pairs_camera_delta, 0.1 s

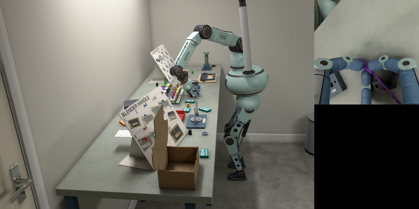R 291 -71 2341, 63 64 45, -70 71 -3, 10, tips 0 -15 130, 11 5 132, -11 5 131. Base. Camera 1629, -9 -94 -34

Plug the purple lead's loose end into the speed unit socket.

position x=+0 y=+1 z=+1 grip=-10 thumb thumb_x=+0 thumb_y=+1 thumb_z=+1 index index_x=-4 index_y=-1 index_z=-2 middle middle_x=+3 middle_y=-1 middle_z=-2 | base forward=+0 left=+0 turn_left=+0.0
